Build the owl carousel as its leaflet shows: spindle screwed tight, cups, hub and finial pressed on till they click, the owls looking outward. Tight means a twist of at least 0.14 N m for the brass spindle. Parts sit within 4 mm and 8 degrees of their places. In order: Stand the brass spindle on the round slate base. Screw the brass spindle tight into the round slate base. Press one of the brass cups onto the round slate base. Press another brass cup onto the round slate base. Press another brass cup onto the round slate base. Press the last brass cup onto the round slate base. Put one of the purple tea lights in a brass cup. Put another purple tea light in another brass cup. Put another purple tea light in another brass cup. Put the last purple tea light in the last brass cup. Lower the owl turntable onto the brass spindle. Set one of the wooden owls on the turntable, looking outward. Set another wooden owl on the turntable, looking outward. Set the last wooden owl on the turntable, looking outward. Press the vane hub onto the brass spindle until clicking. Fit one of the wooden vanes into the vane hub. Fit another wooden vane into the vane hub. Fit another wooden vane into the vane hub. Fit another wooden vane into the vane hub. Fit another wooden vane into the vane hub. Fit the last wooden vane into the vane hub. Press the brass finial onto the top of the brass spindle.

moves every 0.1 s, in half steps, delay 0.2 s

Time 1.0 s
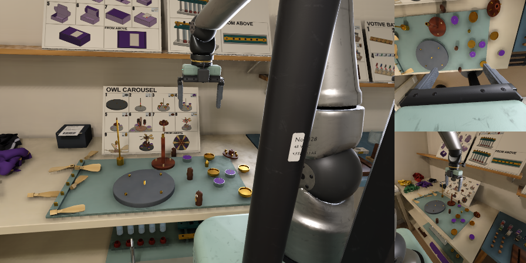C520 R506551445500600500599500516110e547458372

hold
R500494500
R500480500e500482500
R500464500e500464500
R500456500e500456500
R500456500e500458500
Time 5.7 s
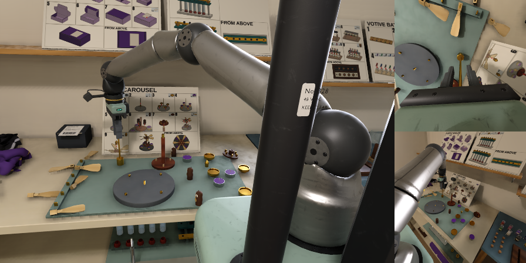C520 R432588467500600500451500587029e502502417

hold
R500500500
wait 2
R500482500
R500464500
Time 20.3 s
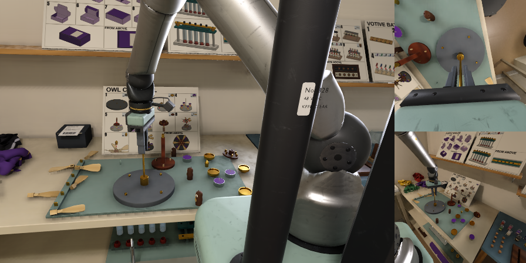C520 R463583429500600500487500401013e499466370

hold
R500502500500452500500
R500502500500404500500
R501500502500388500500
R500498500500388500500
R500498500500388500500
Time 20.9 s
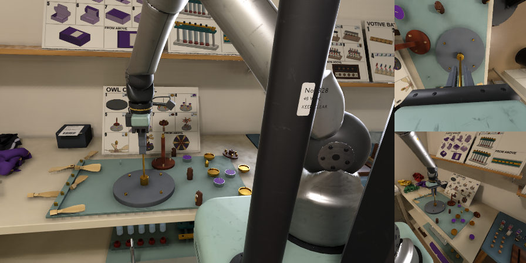C520 R463584429500600500523500403013e502465373

R500500500500388500500
R500500500500390500500
R500500500500390500500
R500500500500388500500
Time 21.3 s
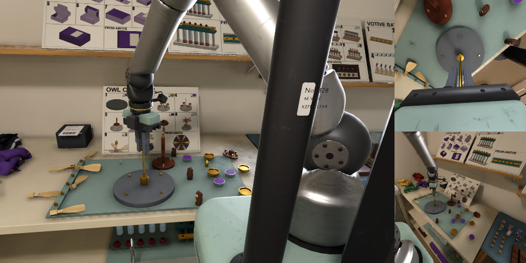C520 R463583429500600500589500455013e507463380

R500500500499388498500
R500500500499388498500
R500500500500388500500
R502500499500388500500
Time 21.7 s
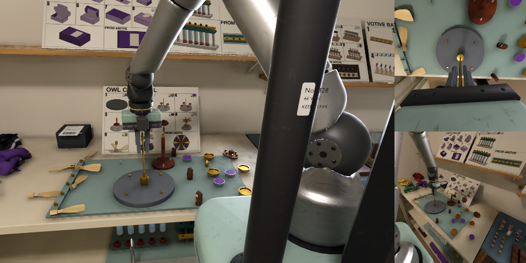C520 R463583429500600500593500538013e512462386

R500500500500388500500
R500500500498390501500
R500500500500388500500
R500500500500388500500
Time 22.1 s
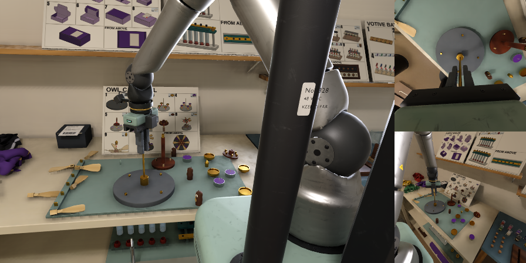C520 R463583429500600501532499595013e518463392

R500500500499390498500
R501500502500390500500
R500500500500388500500
R501502497500388500500
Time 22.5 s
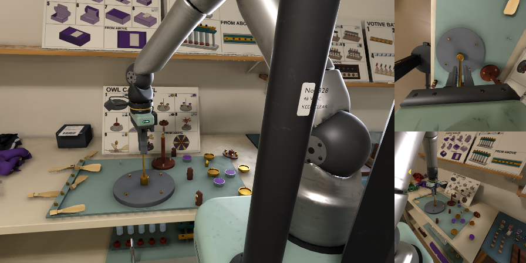C520 R463583429500600500449500586013e523464399

R500500500500388500500e520510526
R500500500500388500500
R500500500500396500500
R500500500500436500500
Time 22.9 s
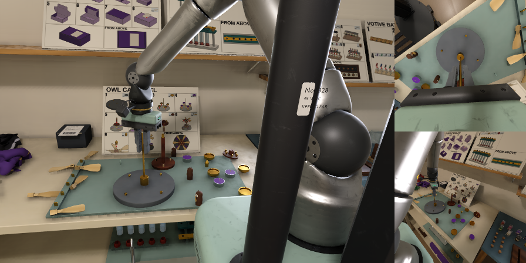C520 R463583429500600500402500517013e528466405

hold
R500500500500498500500
hold
R500500500500500500486
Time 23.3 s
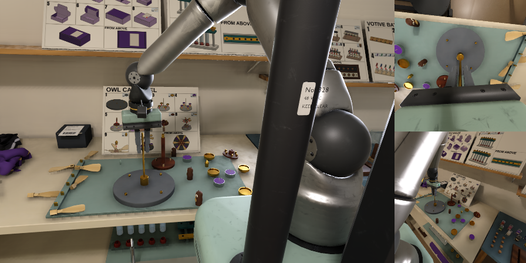C520 R463583429500600501405500468013e531468409

hold
hold
hold
hold
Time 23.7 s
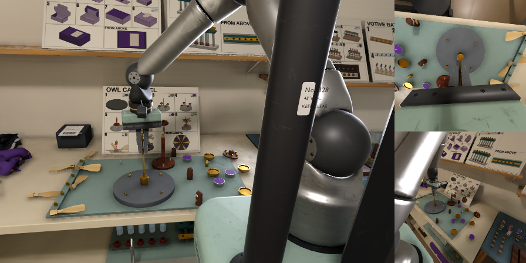C520 R463583429500600500405500468005e531468409

hold
R500500500500548500500
R500500500500596500500
R500500500500612500500
R500500500500612500500
R500500500500612500500
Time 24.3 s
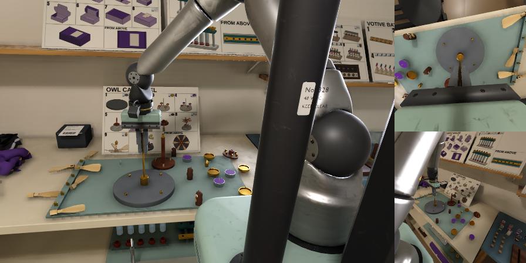C520 R463583429500600500400500503005e529467406

R500500500500612500500
R500500500500612500500
R500500500500612500500
R500500500500612500500
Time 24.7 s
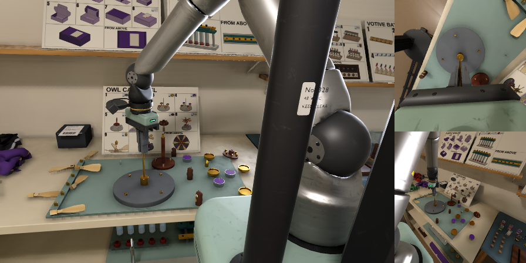C520 R463583429500600500437500578005e523464400

R500500500500612500500
R500500500500612500500
R500500500500612500500
R500500500500612500500
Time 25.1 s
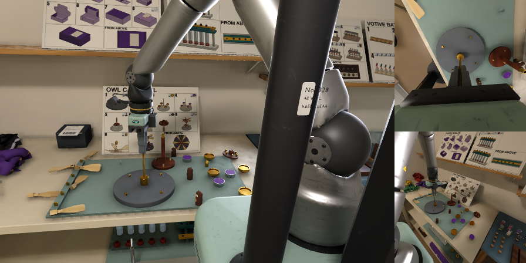C520 R463583429500600500518500598005e518463393

R500500500500612500500
R500500500502612499500
R500500500502612499500
R501500502500612500500
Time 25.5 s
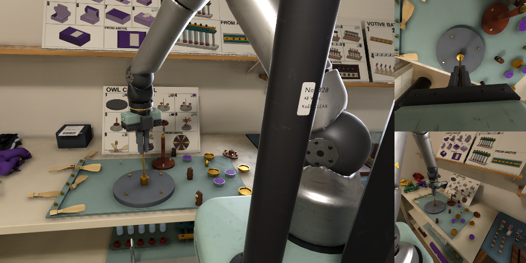C520 R463583429500600500587500550005e514462387

R501500502502612499500
R500500500502610499500
R501500502502610499500e472508464
R501500502502612499500
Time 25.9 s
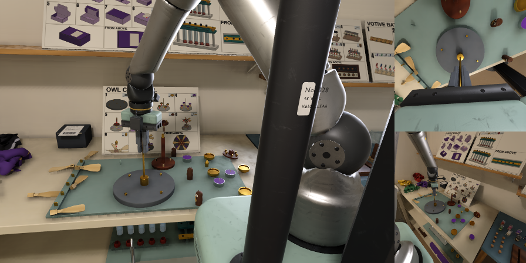C520 R463583429500600500594500467005e509463381

R500500500502612499500
R501500502500612500500
R501500502500604500500
R500498500502564499500
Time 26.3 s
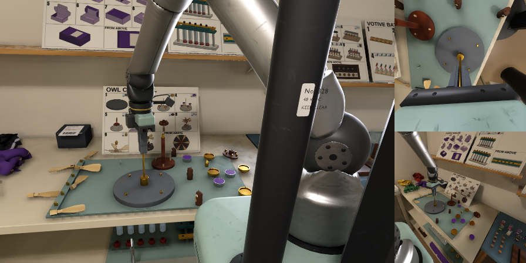C520 R463584429500600500537500407005e503464374

R500498500500522500500
hold
hold
hold
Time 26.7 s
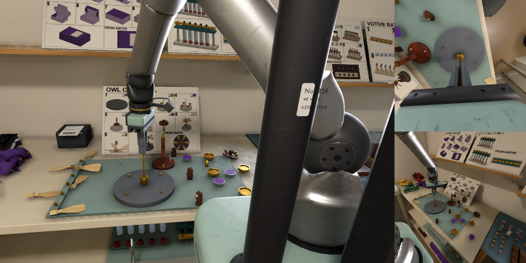C520 R463584429500600500487500401005e500466371

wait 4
R500496500500500500514
R500496500500500500508
hold
hold
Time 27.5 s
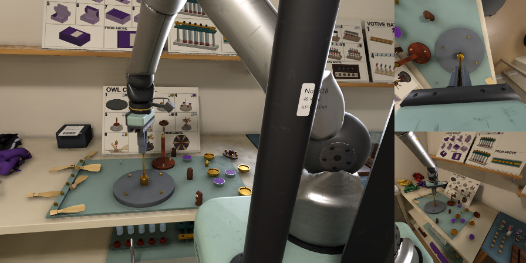C520 R463584429500600500487500401007e500466371

R500502500
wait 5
R500502500
hold
hold
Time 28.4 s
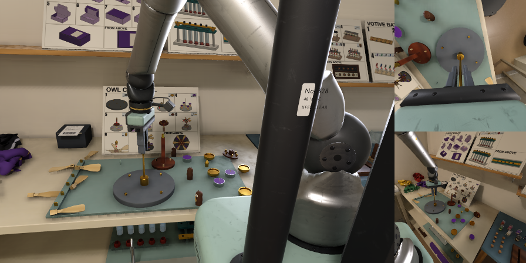C520 R463583429500600500487500401013e500466371

hold
R500500500500452500500
R500500500500404500500
R501500502500388500500
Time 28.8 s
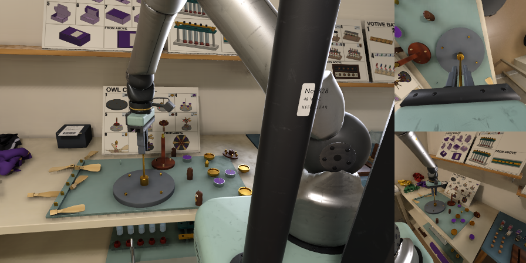C520 R463583429500600500492500400013e500466371

R500500500500388500500
R500500500500388500500
R500498500500388500500
R500498500500388500500
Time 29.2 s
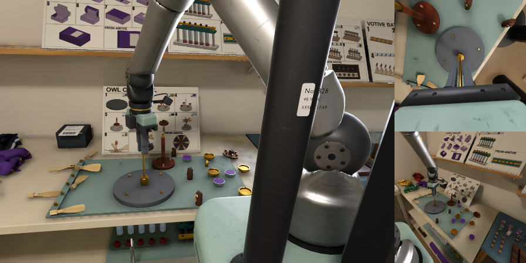C520 R463584429500600500570500428013e505464377

R500500500500390500500
R500502500500388500500
R500500500500388500500
R500500500500388500500
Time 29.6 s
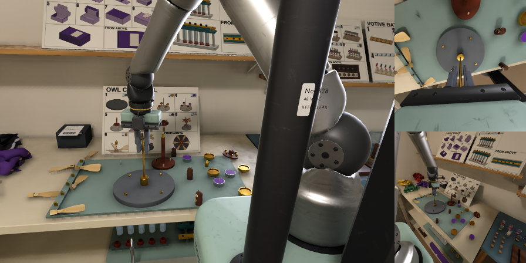C520 R463583429500600500600500506013e510463383

R500500500500388500500
R500500500500388500500
R502500499499388498500
R502500499499388498500
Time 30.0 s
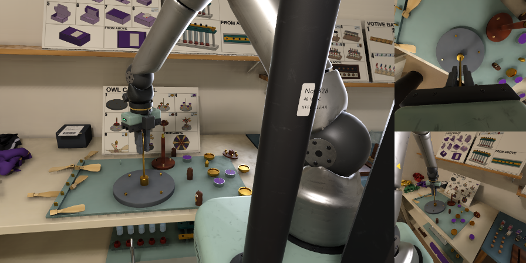C520 R463583429500600500560500580013e515462389

R500500500500388500500
R500500500500390500500
R500500500500390500500e518506523
R498500501500388500500
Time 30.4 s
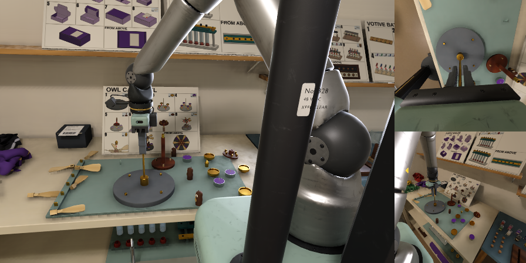C520 R463583429500600500479500598013e521463396

R500500500500388500500
R500500500498388501500
R500500500498388501500
R500500500500390500500
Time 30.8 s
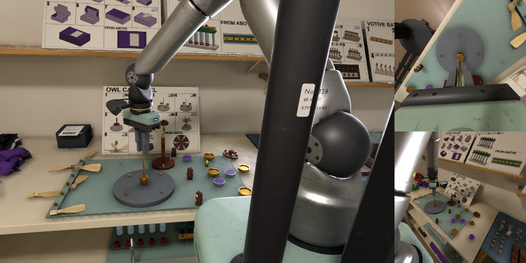C520 R463583429500600500412500548013e525465401

R502502499500396500500
R500500500500436500500
R500500500500478500500
hold
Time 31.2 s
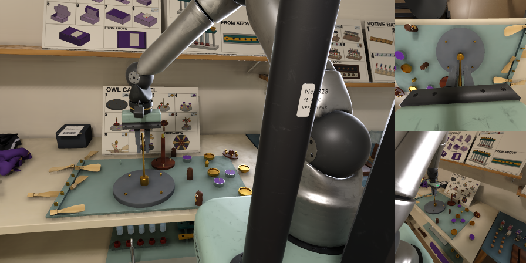C520 R463583429500600500404500471013e531468409

hold
R500500500500502500486
hold
hold
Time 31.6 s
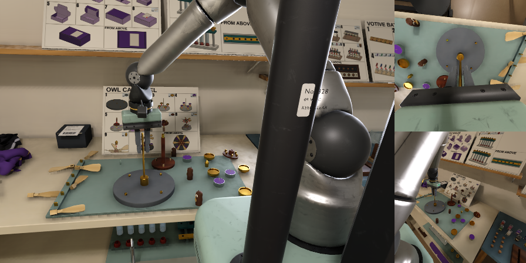C520 R463583429500600500405500468013e531469409

hold
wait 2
R500500500500548500500
R500500500500596500500
R500500500500610500500
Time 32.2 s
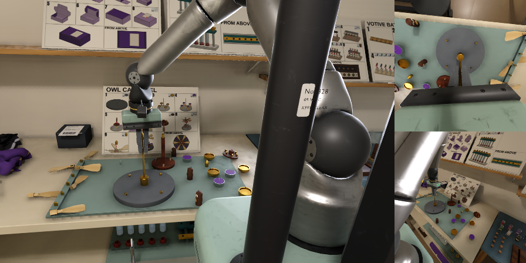C520 R463583429500600500404500473005e531469409

R500500500500610500500
R500500500500612500500
R500500500500612500500
R500500500500612500500
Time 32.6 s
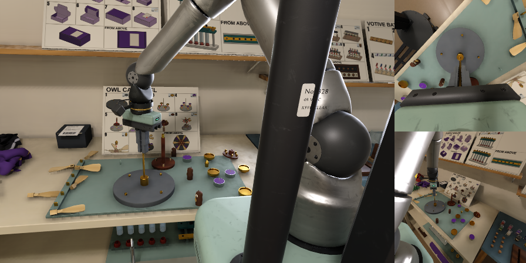C520 R463583429500600500416500554005e526465403

R500500500500612500500
R500500500500612500500
R500500500500612500500
R500500500500612500500
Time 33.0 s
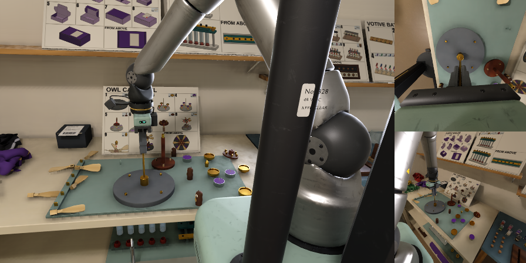C520 R463583429500600500486500599005e521463396

R500500500500612500500
R500500500500612500500
R500500500500612500500
R500500500500612500500
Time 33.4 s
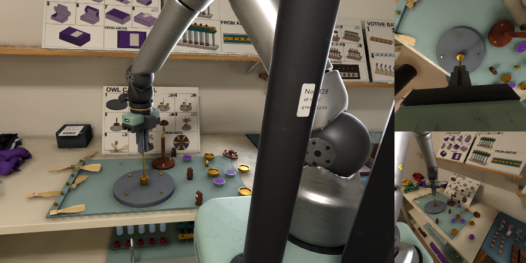C520 R463583429500600500566500575005e516463390

R500500500500612500500
R500500500500612500500
R500500500500612500500e471504467
R500500500500612500500
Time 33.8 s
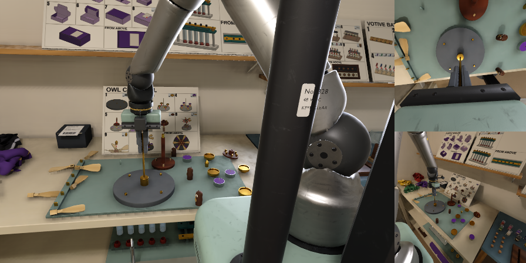C520 R463584429500600500600500499005e511463384

R500500500500612500500
R500500500500612500500
R500500500500612500500
R500500500500612500500
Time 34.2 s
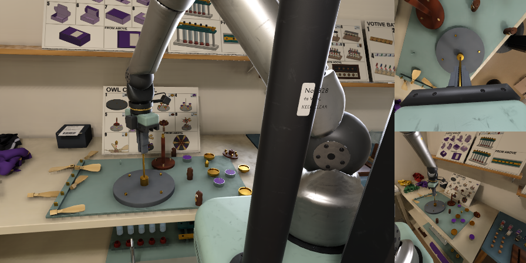C520 R463584429500600500564500423005e505464377

R500498500500604500500
R500498500500564500500
hold
hold
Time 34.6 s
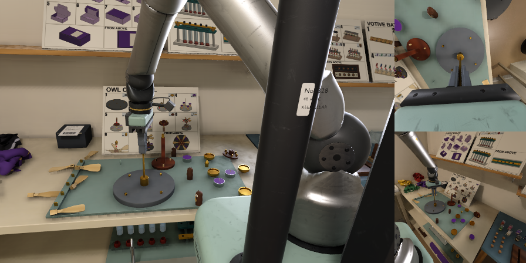C520 R463584429500600500491500400005e500466371

hold
R500498500500500500500
R500498500500500500514
R500498500500500500509
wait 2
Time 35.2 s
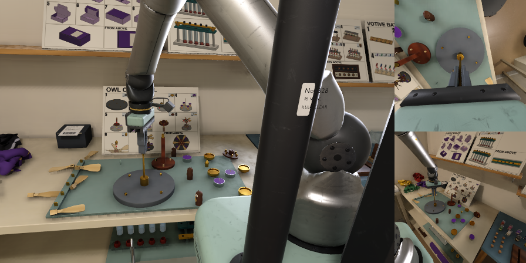C520 R463584429500600500487500401007e500466371

hold
hold
R500502500500452500500
R500502500500404500500
R503500501500390500500
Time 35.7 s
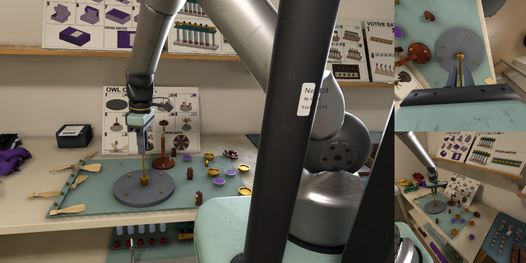C520 R463583429500600500487500401014e500466370

R500498500500388500500
R500498500500388500500
R501500502500388500500
R500500500500388500500
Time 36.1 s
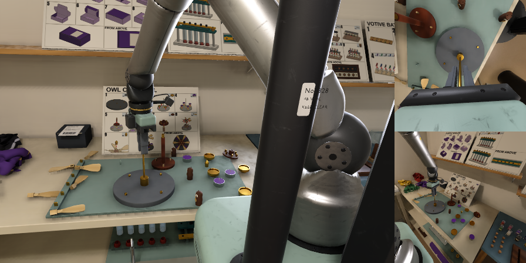C520 R463583429500600500561500421014e505464376

R500500500500388500500
R500500500500388500500
R500500500499388498500
R500500500499388498500
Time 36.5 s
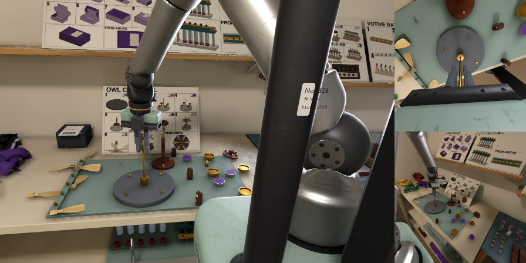C520 R463583429500600501600500495014e510462383

R500500500498388501500
R500500500498388501500
R500500500500390500500
R500500500500390500500
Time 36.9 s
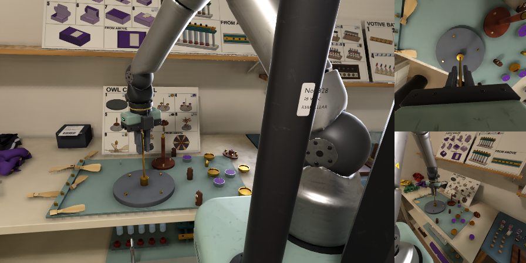C520 R463583429500600500568500573014e515462389

R502500499500388500500
R500500500500388500500
R500500500500388500500e516506523
R500500500500388500500
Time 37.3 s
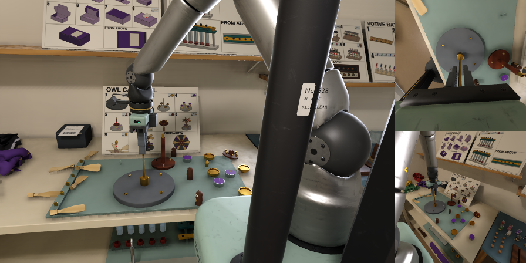C520 R463583429500600500490500599014e521463396

R500500500500388500500
R500502500500390500500
R500500500500388500500
R500500500500388500500
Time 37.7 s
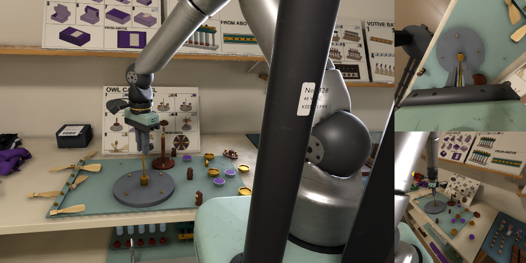C520 R463583429500600500418500557014e525465402

R500500500500396500500
R500500500500436500500
hold
R500500500500498500500
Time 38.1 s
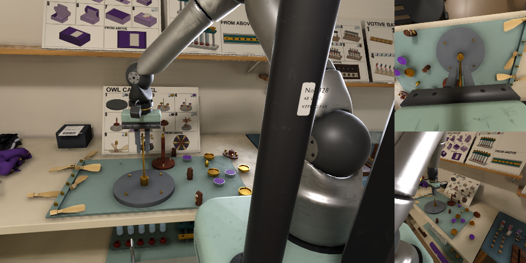C520 R463583429500600500403500477014e530468408

hold
R500500500500500500486
hold
hold
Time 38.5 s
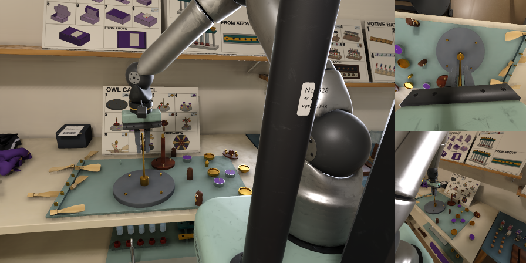C520 R463583429500600500405500468014e531468409

hold
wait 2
R500500500500548500500
R500500500500596500500
R500500500500612500500
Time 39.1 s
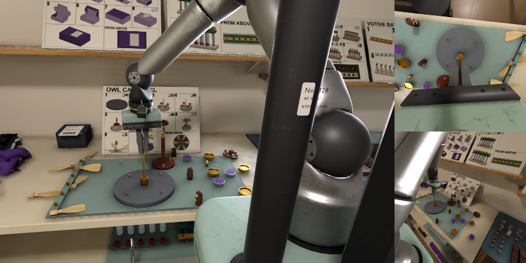C520 R463583429500600500405500468005e531468409

R500500500500612500500
R500500500500612500500
R500500500500612500500
R500500500500612500500
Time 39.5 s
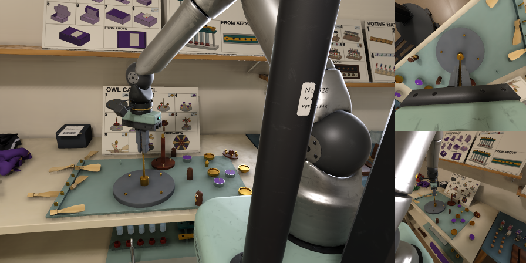C520 R463583429500600500411500545005e526465403

R500500500500612500500
R500500500500610500500
R500500500500612500500
R500500500500612500500
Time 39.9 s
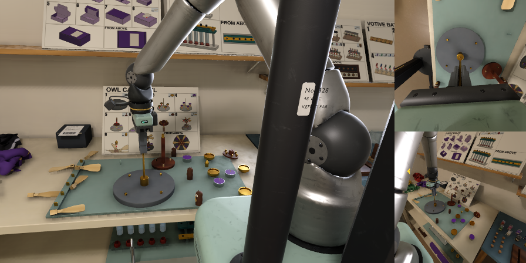C520 R463583429500600500476500597005e521463396

R500500500500612500500
R500500500500612500500
R500500500500612500500
R500500500500612500500
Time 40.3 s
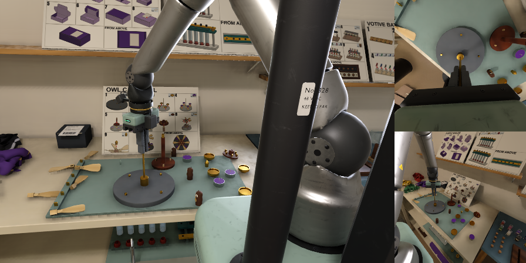C520 R463583429500600500558500582005e516462390

R500500500500612500500
R500500500500612500500
R500500500500612500500
R500500500500612500500
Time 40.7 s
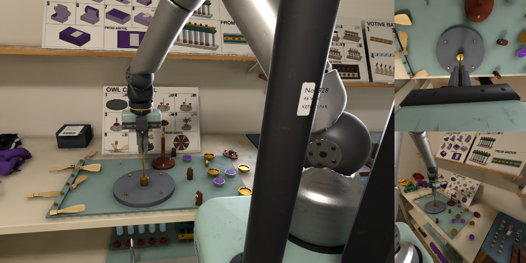C520 R463583429500600500600500509005e511462384

R500500500500612500500e472508464
R500500500500612500500
R500500500502612499500
R500500500501612497500
